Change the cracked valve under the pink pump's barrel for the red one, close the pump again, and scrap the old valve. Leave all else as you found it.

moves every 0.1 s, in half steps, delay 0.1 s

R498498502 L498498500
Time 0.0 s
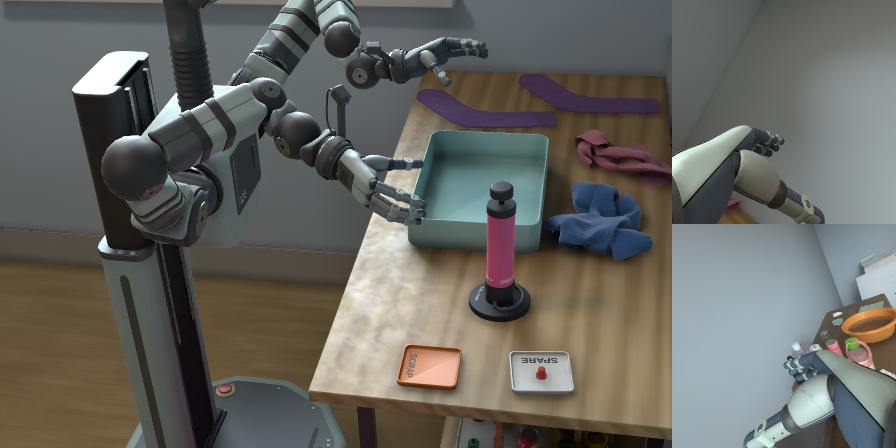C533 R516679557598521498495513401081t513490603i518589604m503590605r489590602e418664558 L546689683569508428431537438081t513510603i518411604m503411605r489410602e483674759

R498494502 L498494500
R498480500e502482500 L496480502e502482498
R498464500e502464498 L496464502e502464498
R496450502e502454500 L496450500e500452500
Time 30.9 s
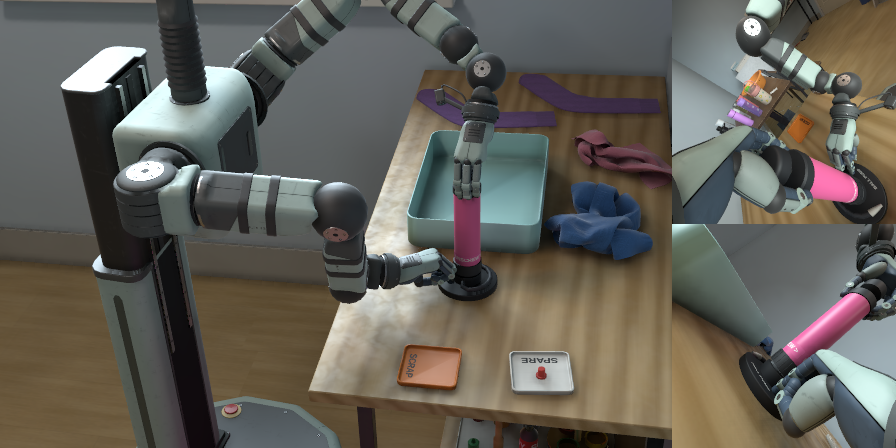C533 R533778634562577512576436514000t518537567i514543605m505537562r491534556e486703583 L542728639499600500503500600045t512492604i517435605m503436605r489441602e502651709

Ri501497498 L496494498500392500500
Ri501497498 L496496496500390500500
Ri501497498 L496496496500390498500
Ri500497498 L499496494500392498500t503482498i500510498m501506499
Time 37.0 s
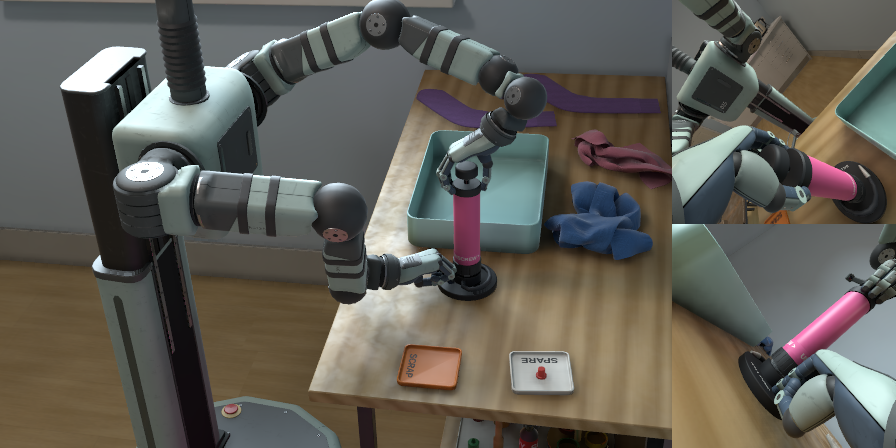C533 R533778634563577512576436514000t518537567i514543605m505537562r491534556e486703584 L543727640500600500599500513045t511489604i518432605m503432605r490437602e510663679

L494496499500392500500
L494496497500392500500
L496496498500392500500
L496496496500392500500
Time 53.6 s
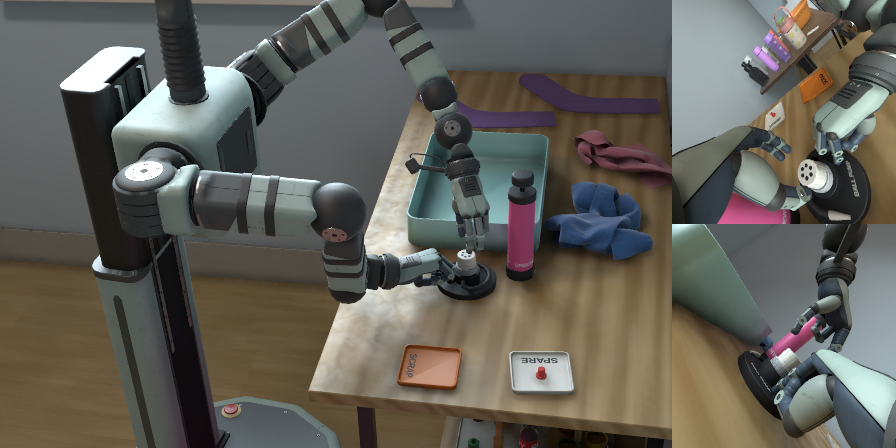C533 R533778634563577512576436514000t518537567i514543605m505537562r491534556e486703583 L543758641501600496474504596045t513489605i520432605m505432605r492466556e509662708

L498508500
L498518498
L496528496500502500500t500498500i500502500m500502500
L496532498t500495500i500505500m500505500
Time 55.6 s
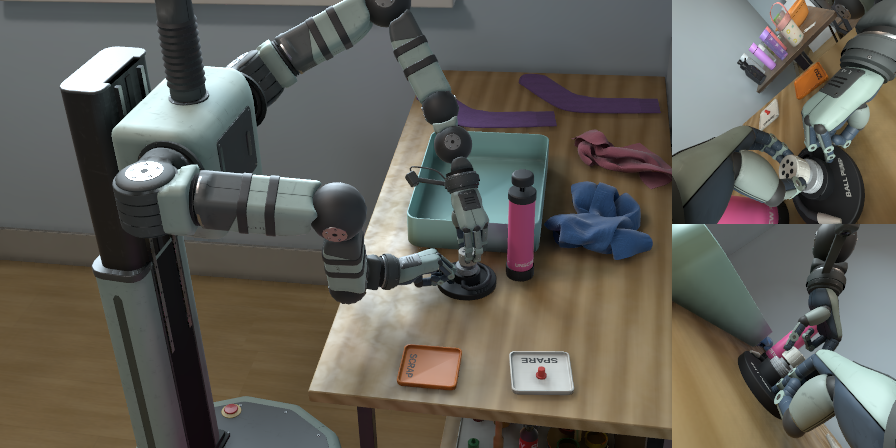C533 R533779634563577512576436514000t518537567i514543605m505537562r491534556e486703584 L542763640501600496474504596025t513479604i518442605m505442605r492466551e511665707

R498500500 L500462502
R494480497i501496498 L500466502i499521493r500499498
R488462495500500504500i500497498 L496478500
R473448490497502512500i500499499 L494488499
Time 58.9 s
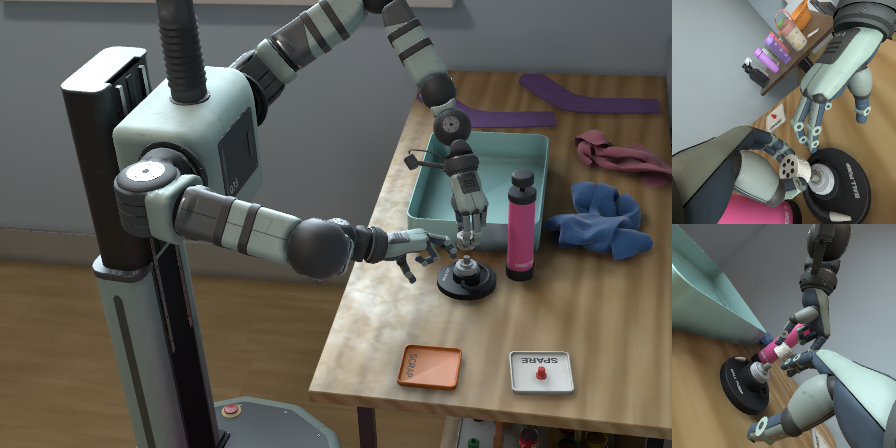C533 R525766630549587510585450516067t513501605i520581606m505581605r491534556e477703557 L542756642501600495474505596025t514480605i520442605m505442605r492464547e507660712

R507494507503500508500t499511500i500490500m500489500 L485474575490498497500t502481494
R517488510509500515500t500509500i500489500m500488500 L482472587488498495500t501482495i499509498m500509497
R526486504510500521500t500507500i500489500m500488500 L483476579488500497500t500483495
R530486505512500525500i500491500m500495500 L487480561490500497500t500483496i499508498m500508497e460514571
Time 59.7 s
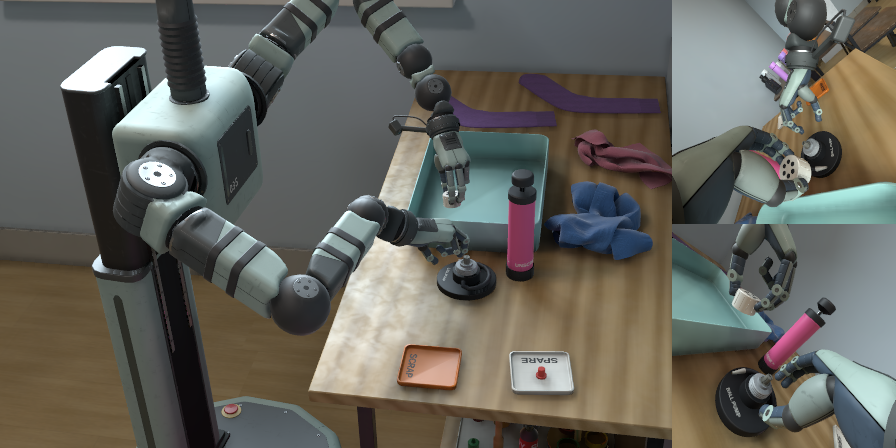C533 R534762635522595522596475511033t513516605i520562606m505562605r491534556e472725558 L537749665504598483474517595026t514481605i520442605m505442605r492464547e493661737

R533486509513500531500t500503500i500498500m500499500 L498498500500500500500
R529490511512500527500t500507499i500496499m500497499r500500499 Lt500484496i500507498
R521496508510500521500t499500500i500501500m500501500r500500501
R512504505507500513500t500499500i500501500m500501500r500500501 L496498498
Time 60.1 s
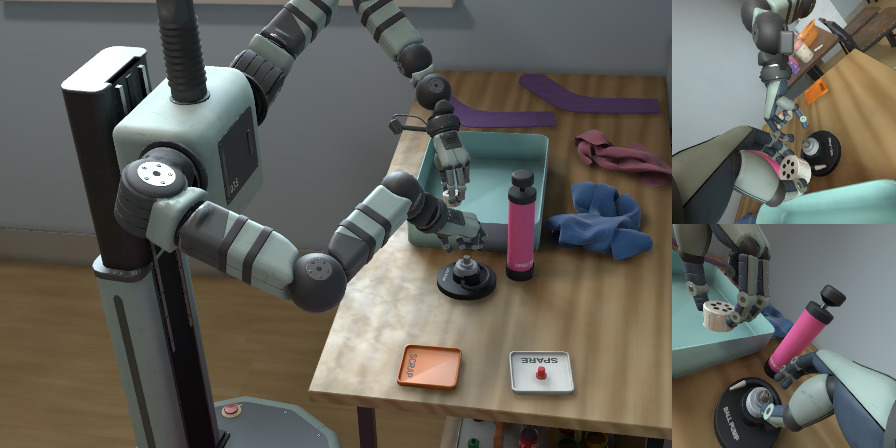C533 R541760637501595532600496509025t513521604i520558605m505559605r491534555e477720565 L537749665504598483474517595026t514481605i520443605m505442605r492464547e493661737

R506508501503500506500
R500506500
R498502500
hold
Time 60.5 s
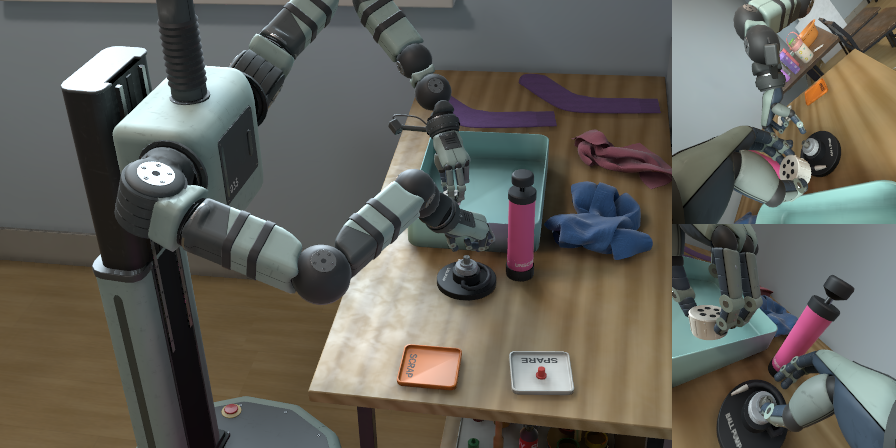C533 R542762638496594534600501509029t513519604i520560605m505561605r491534556e478720566 L537749665504598483474517595026t513481605i521443605m505442605r492464547e493661737

hold
R498504498
R496510498t500501500i500499500m500499500e496514504
R496520500500502498500t500504500i500495500m500496500
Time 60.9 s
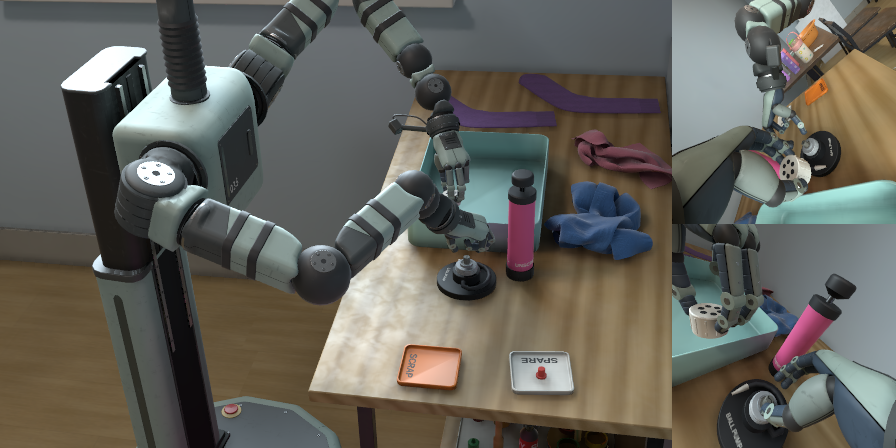C533 R542763638496594534600501509029t513519604i520560605m505561605r491534556e477721566 L537749665504598483474517595026t513481605i521443605m505442605r492464547e493661737

R498526500
R498524498500502500500t500504500i500495500m500496500
R498514498500502500500t500503500i500495500m500496500
R496506500t500503500i500495500m500496500
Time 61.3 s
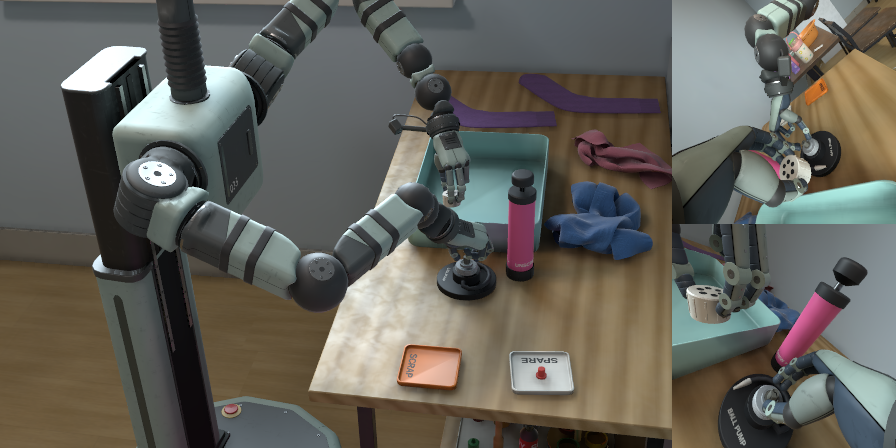C533 R542768638497594534600500508019t513523604i520554605m505556605r491534556e476724566 L537749665504598483474517595026t513481605i521443605m505442605r492464547e493661737

Rt500503500i500495500m500496500
R498498500500498500500t500503500i500495500m500496500
Rt500504500i500495500m500496500
R498498500500498500500i500495500m500495500
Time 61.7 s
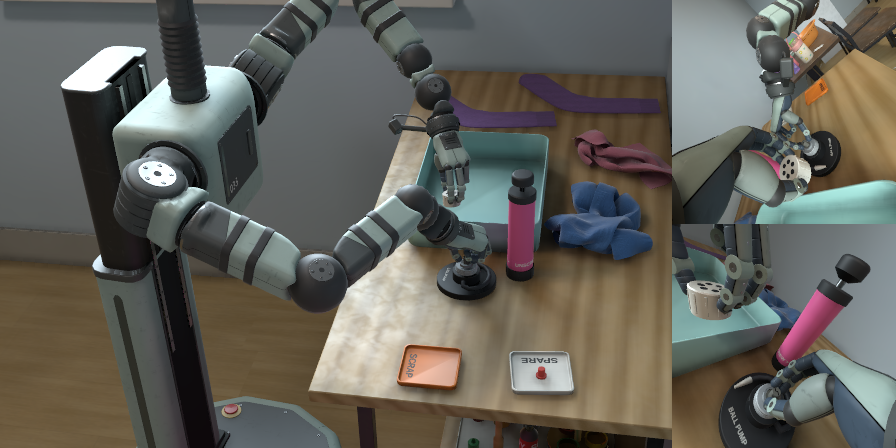C533 R542768638497594534600500508011t513526604i520548606m505551605r491534556e476724566 L537749665504598483474517595026t513481605i521443605m505442605r492464547e493661737

Rt499504500i500494500m500495500
R496498500500498500500t500499500i500496500m500495500
R496496500t500499500i500500499m500495500
R496492498m500494500
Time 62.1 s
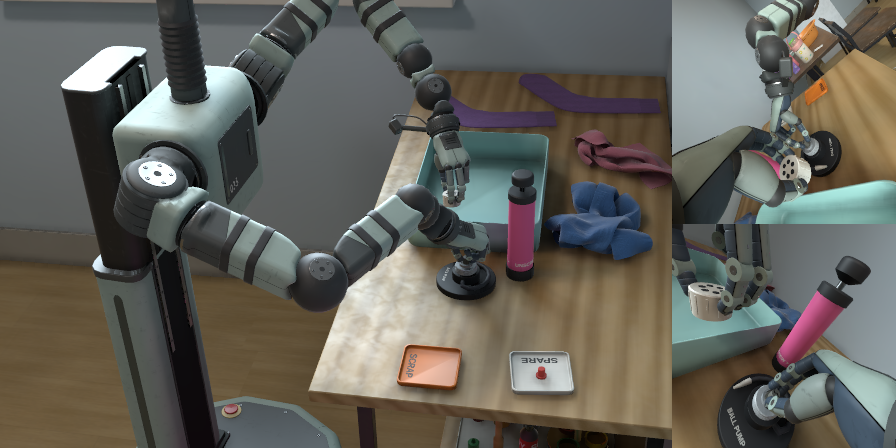C533 R542768638496594533600500510007t512526605i520545606m505547606r491534556e476723566 L537749665504598483474517595026t513481605i521443605m505442605r492464547e493661737

R497486492t500505499i499497499m500499499 Lt499484496
R494486475t501510498i499494499m500498498r500500498
R492494457m500499498
R488506433500502498500i499494498m500497498r500500497e472510451
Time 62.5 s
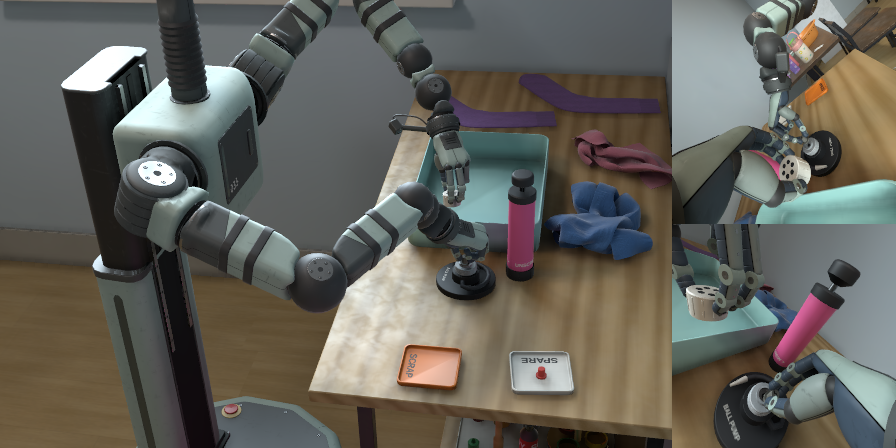C533 R541766632497594533600500510005t512528605i521545606m505547605r491534554e475722562 L537749665504598483474518595026t512481604i521443605m505442605r492464547e493661737

R487516417500504498500t501508498i498494498e461516442
R486520408502504500500r500500498e455516440
R484522406t501509497r500500498e453510442
R484524406500502500500r500500498e453506446 Lt502484496
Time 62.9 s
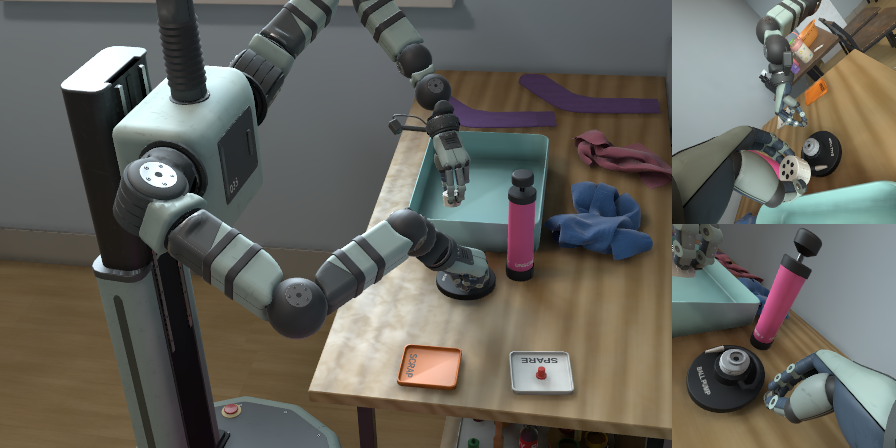C533 R538770615498594534600500507005t512528605i520544606m505547605r492534552e466726549 L537749665504598483474517595026t512481604i521443605m505442605r492464547e493661737

R486524410t502509497i499494498r500500498e454504452
R488526427500502500500m499496498r500500498e461506462
R491524445500502500500i498493497r500501498e472506475
R493522469t502509497r500501498
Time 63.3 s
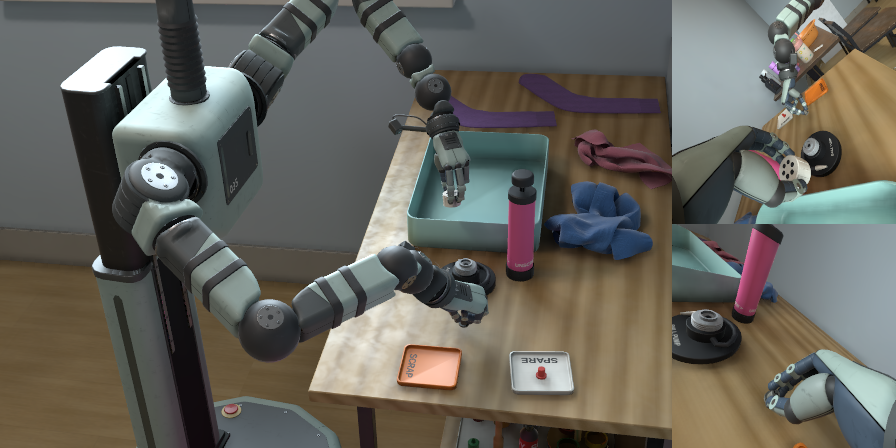C533 R536775599498594534600500506004t512528604i521544606m505547605r492534549e457727541 L537749665504598483474517595026t512481604i521443605m505442605r492464547e493662737

R497520486m500496498r500501498
R498514496t503510497
Rr500501499
hold
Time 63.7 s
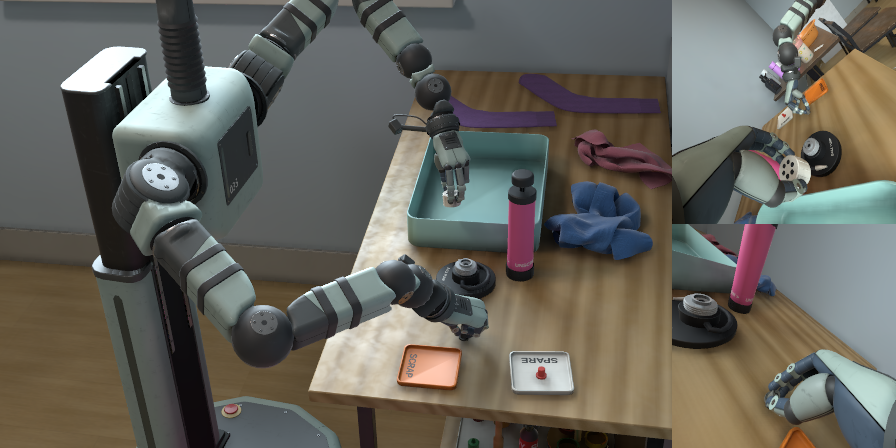C533 R536778597498594534600500506004t512528604i520544606m505546605r491535547e456727540 L537749665504598483474517595026t512481604i521443605m505442605r492464547e493662737

Rt502512496i498492497m500496498r500501499
Rt502511497
hold
Rt502508498i499494498m500497499
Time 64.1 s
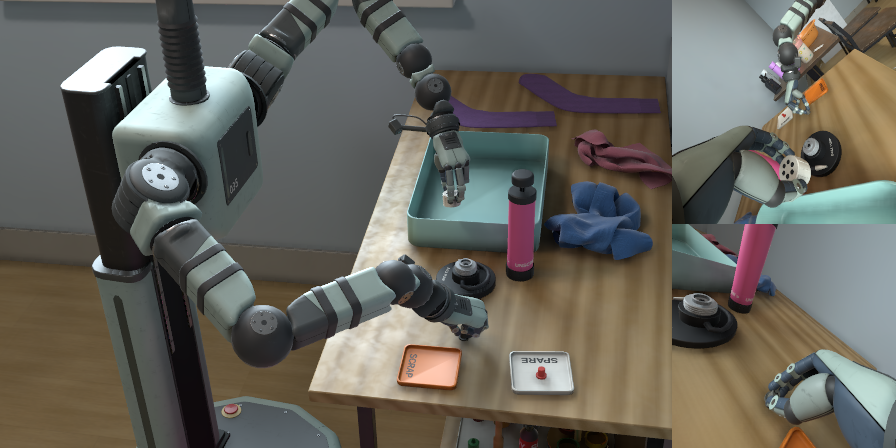C533 R536778597498594534600500506004t512528604i520544606m505546605r491536547e456727540 L537749665504598483474517595026t512481604i521443605m505442605r492464547e493662737

Rt501503499i500498499m500499499
Rt500500499i500501500m500501500
R498500500500498500500t500499500
R498498500t500499500i499501500m500501500 Lt503484496i498507498
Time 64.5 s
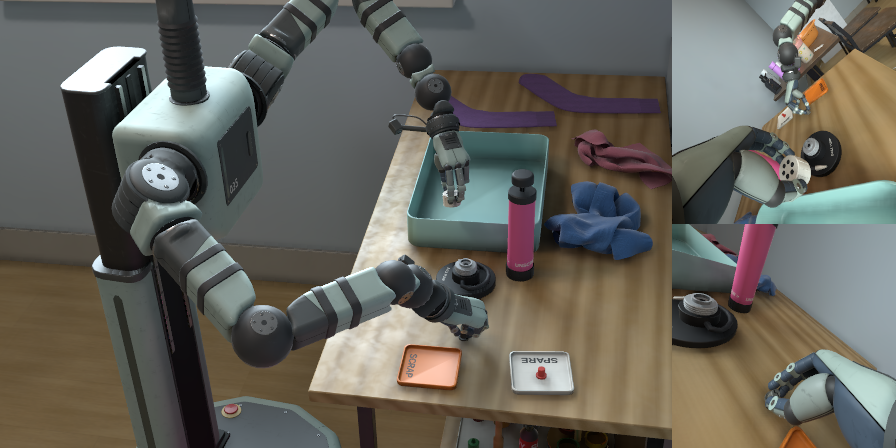C533 R536778597498594534600500506007t512527604i521545606m505547605r491536547e456727540 L537749665504598483474517595026t512481604i521443605m505442605r492464547e493662737

R498496500t500499500i499501500m500501500
R498494500t500499500i499501500m500502500
R500484498t500495500i500506499m500507500r500499501
R505476494498500500500t500492500i500512499m500509500r500499504
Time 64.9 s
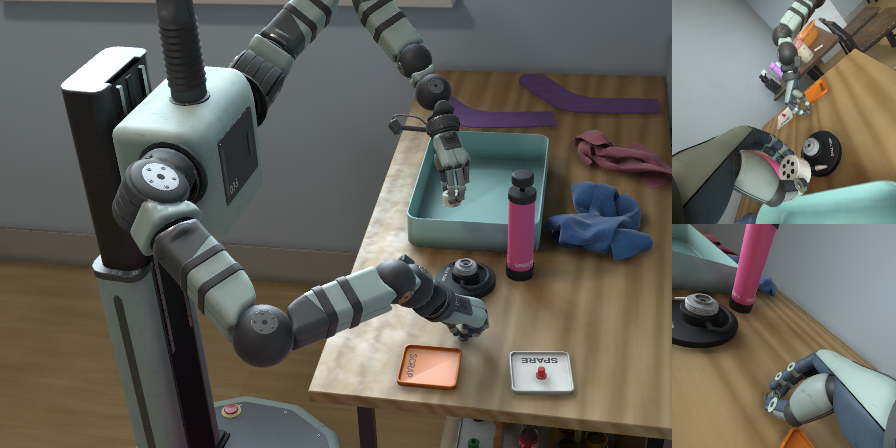C533 R536777597498594534600500507011t512525604i519547606m505550605r491536547e456727540 L537749665504598483474517595026t514481605i520442605m505442605r492464547e493662737

R516472481492498499500t501489500i500515499m500511500r500498505
R529474466488498499500t501493500i500511500m500508500r500498505 Lt500484497i499507499m500507498
R547478450482498496500r500499505e529472513
R558484439478496496500t500501500r500500504e534470519
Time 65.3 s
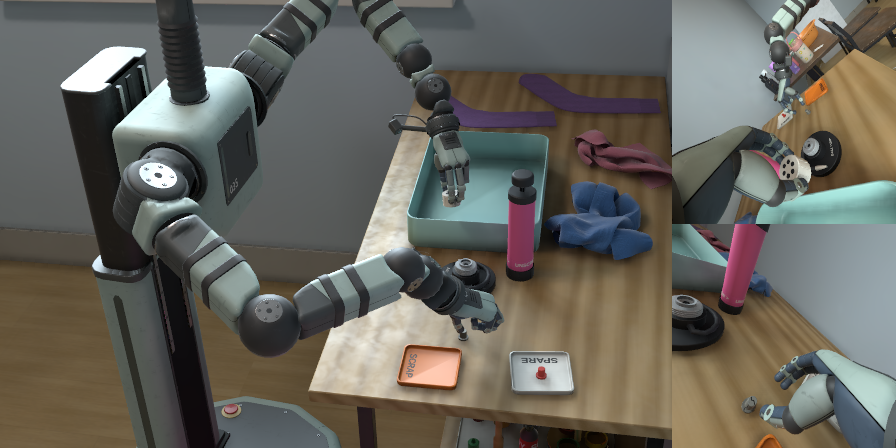C533 R543772590498597526600500508032t513516604i520561605m505561605r492533553e460721541 L537749665504598483474517595027t514481605i520442605m505442605r492464547e493662737

R562486433476496498500e540464526
R560486431474496498500e542462530
R558488435476496498500e539466534
R553492440478498498500
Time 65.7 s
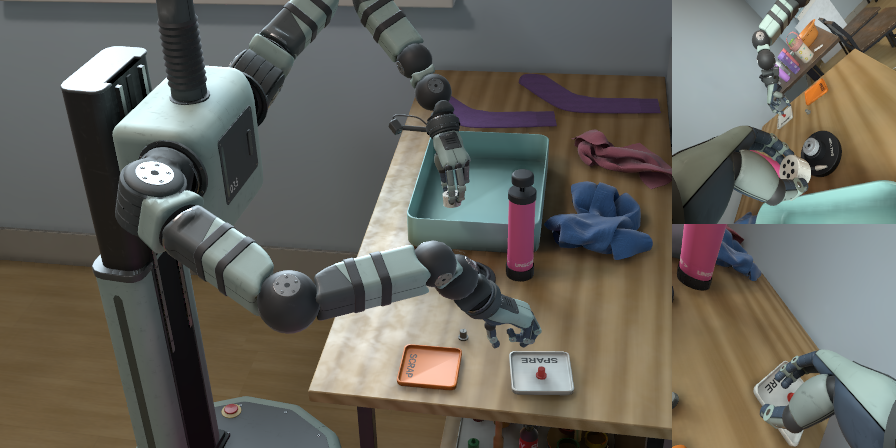C533 R556770575499600508599500511031t513517604i520561605m505561605r492534555e468714546 L537749665504598483474517595027t514481605i520442606m505442605r492464547e493661737

R538500457484498497500 Lt500485496
R523506472488500497500
R509506485
R503502494
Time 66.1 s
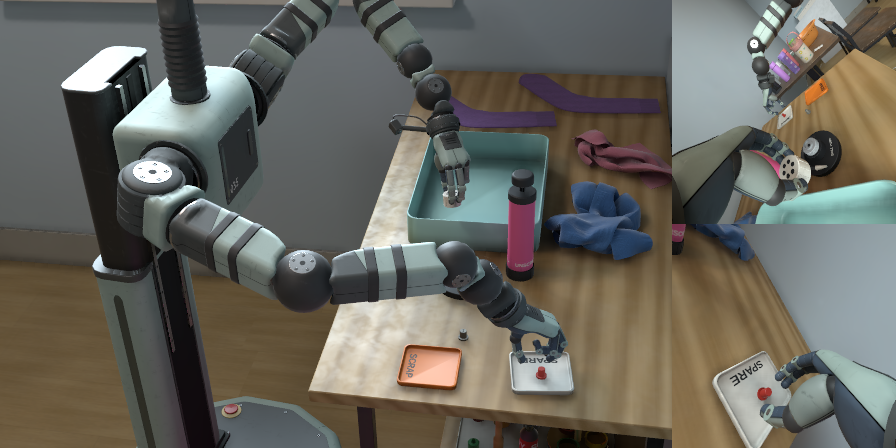C533 R563771568500600500599500512031t513517604i520561605m505561605r492534555e472711551 L537749665504598483474517595027t513481605i520442606m505442605r492464547e493661737

hold
hold
hold
R500502502
R504504502
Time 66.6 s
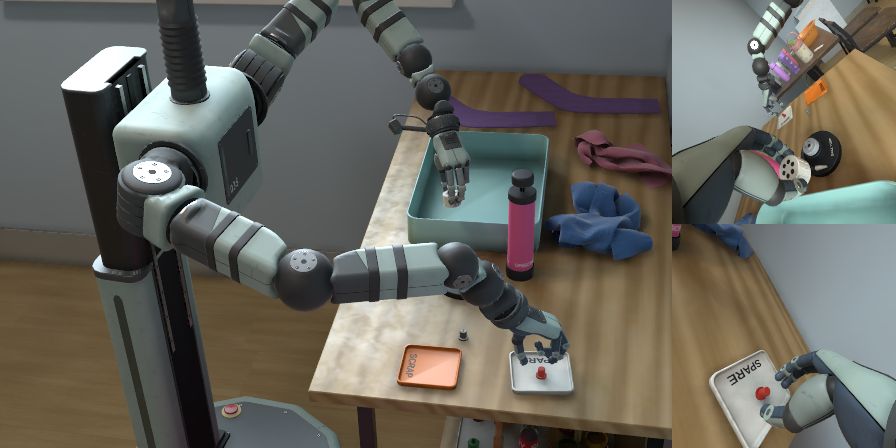C533 R563771568500600500599500512031t513517604i520561605m505561605r492534555e473711551 L537749665504598483474517595027t513481605i520442606m505442605r492464547e493661737

R506512503500502500500
R506518503t500501500i500499500m500499500
R504524502500502500500t500505500i500496500m500496500
R500522500 Lt499485496
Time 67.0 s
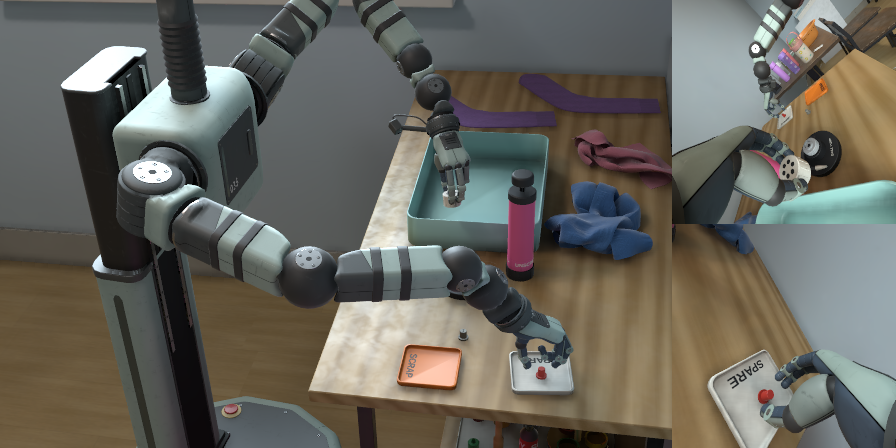C533 R565775569500600500599500510029t513518604i520560605m505560605r492534555e474712554 L537749665504598483474517595027t513481605i520442606m505442605r492464547e493661737

R496516502500502500500i500496500m500496500
R496510500t500503500i500496500m500496500
Rt500503500i500496500m500496500
R498500500500498500500t500503500i500496500m500496500
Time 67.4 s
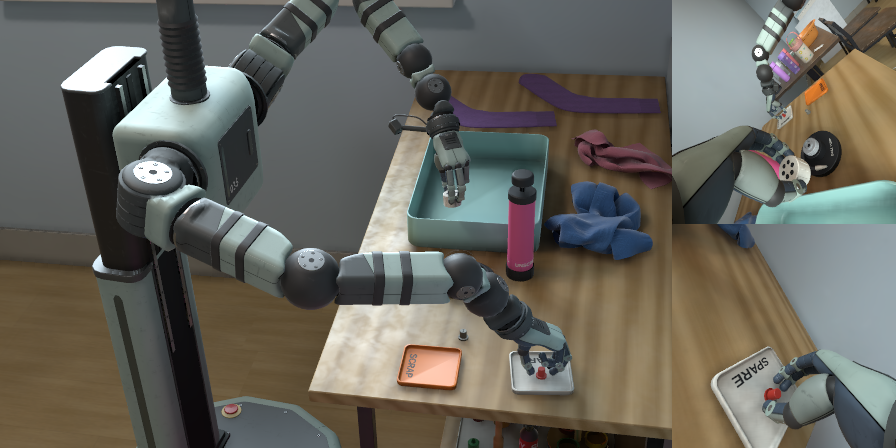C533 R565778569500600499600500509018t513523604i520554605m505554605r492534555e474713555 L537749665504598483474517595027t511481605i519442606m505442605r492464547e493661737

Rt500503500i500495500m500496500
R496498500500498500500t500503500m500496500
R496498500500498500500t500504500i500495500m500496500 Lt502484496
R496498498500498498500t500504500i500495500m500496500
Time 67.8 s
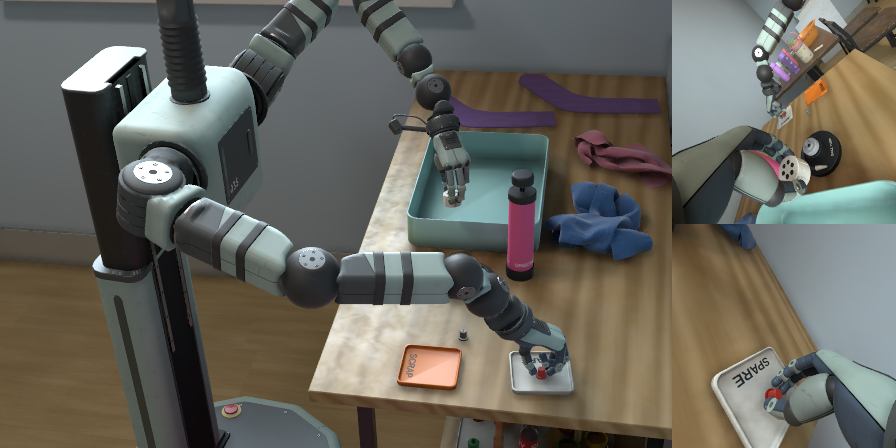C533 R565778569500600499599500511010t513527604i520549605m505550605r492534555e475713555 L537749665504598483474517595027t512481605i519442606m505442605r492464547e493661737

R496496500t500504500i500495500m500496500
R496494500t500504500i500495500m500496500
R496486502t500499500i500494500m500501500
R495480506t500504499i500498499m500499499
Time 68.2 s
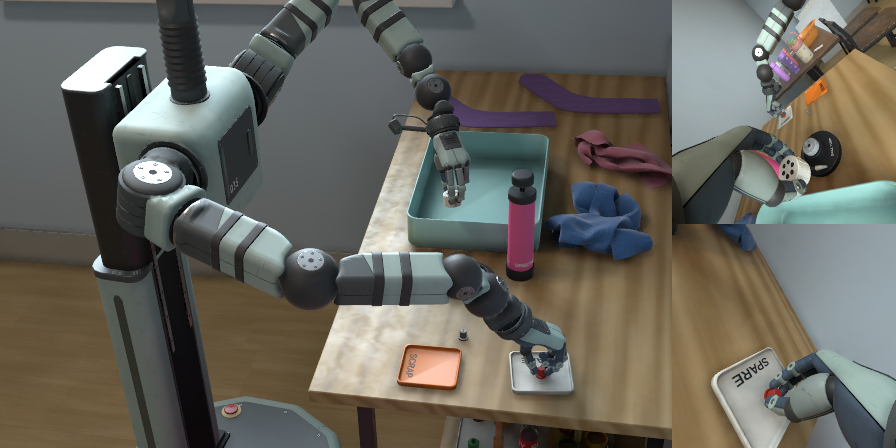C533 R565776569500600499599500511007t513527605i520545606m505548605r492534555e474713554 L537749665504598483474517595026t512481605i519442606m505442605r492464547e493661737

R488476523t500509497i499497498m500497498r500500498
R482476545t501512496i499497497m500496498
R474478568t501509497i499500498r500500497e498508500
R468480586t502508498e503512508
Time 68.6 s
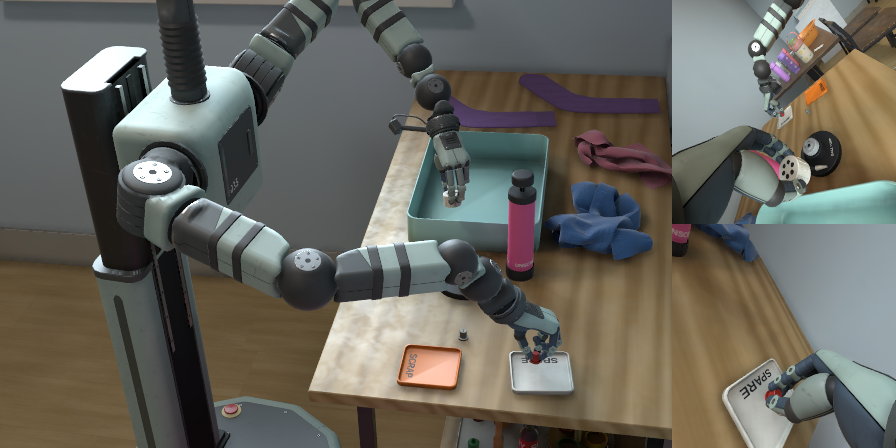C533 R562772578501600499599499511004t512530604i520544605m506548605r492534553e473713553 L537749665504598483474517595026t512481605i519442606m505442605r492464547e493661737

R464484595i499499499r500500498e507512515
R466484595i499496499m499495498r500500498e512508523
R466486595502500502500t501508497r500500498e516506529
R463486597i499495498r500500498e521504540
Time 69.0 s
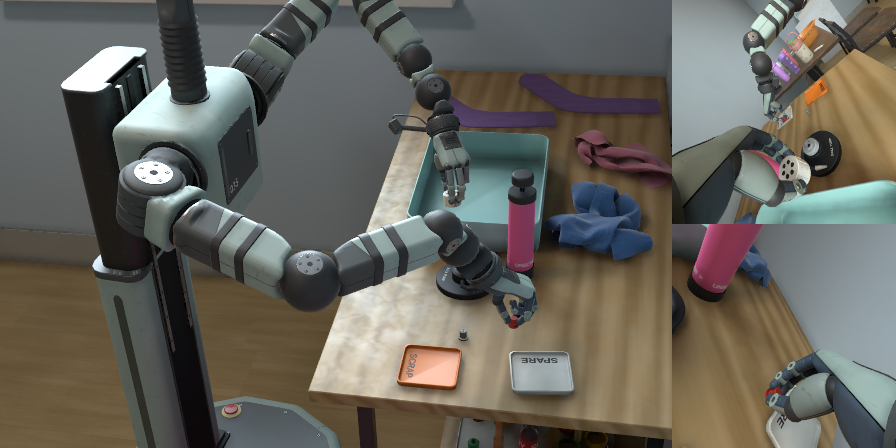C533 R555769598500600500599500511004t514530604i520546605m505548605r492534551e475715556 L537749665504598483474517595026t512481605i519442606m505442605r492464547e493661737

R463484597500502502500t500509497i499494498m500494498r500501498e522504544
R463484597r500501498
R465484597r500501498
R465484597
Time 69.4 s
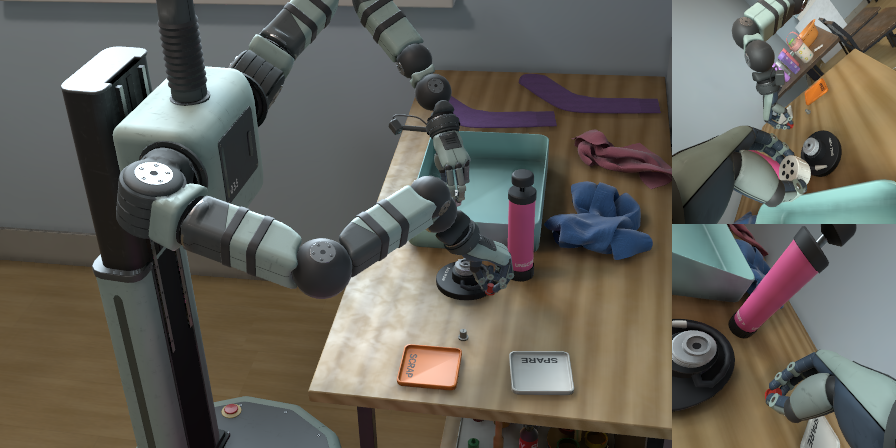C533 R547766622500600500599500510003t513530604i520545605m505548605r491535548e480715566 L537749665504598483474517595026t512481605i519442606m505442605r492464547e493662737

R466486591e519502562
R469490584t500510497r500501499
R477498558 Lt503484496m500508497
R485504535500502500500
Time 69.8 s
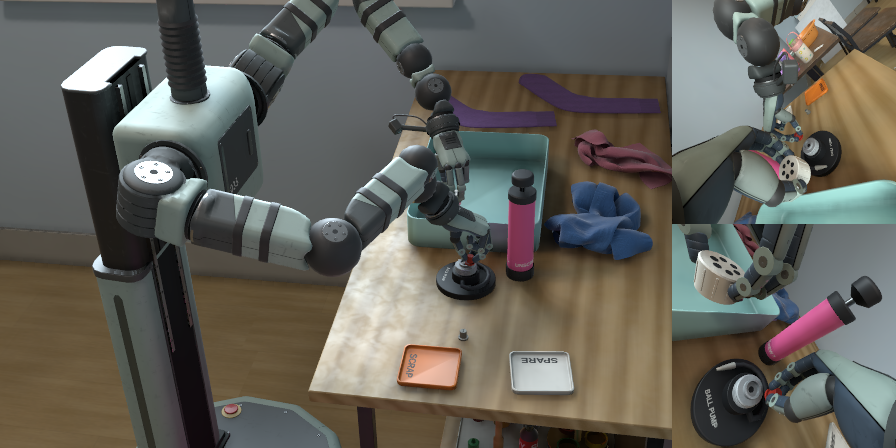C533 R542764636500600500599500510003t513530604i520545605m505548605r491536547e483715578 L537749665504598483474518595027t512481605i519442606m505442605r492464547e493661737

R491504515
R496502504
hold
hold
R496500500
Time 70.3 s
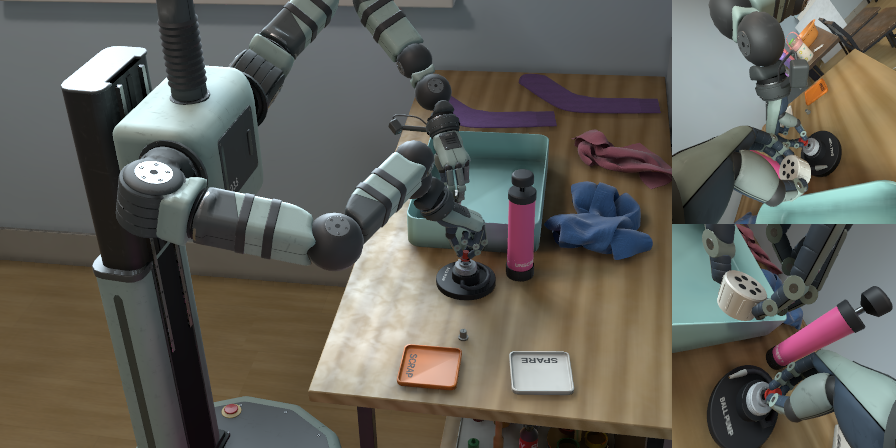C533 R541765638500600500600500509003t513530604i520545605m505548605r491536547e483715580 L537749665504598483474517595026t514481605i519442606m505442605r492464547e493661737

hold
Lt500484496
R498500498
R500502498
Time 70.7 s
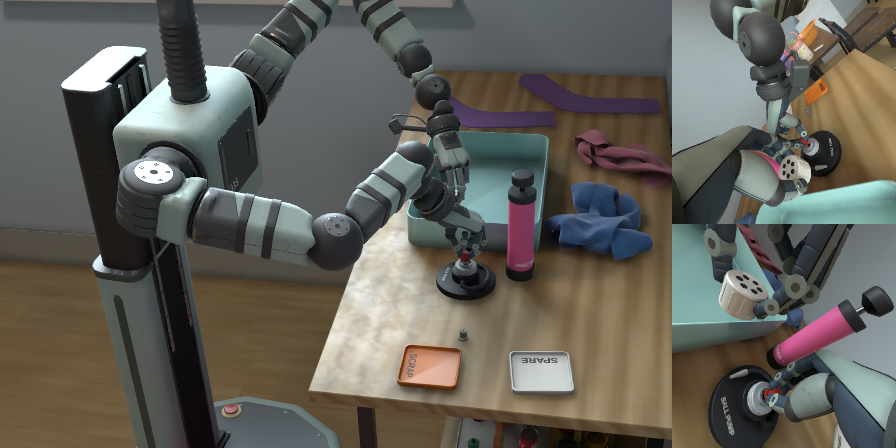C533 R541765638500600500600500510003t513530604i520545605m505548605r491536547e483715580 L537749665504598483474517595026t513481605i519442606m505442605r492464547e493661737

R500506498
R500508500
R498508500
R498508500
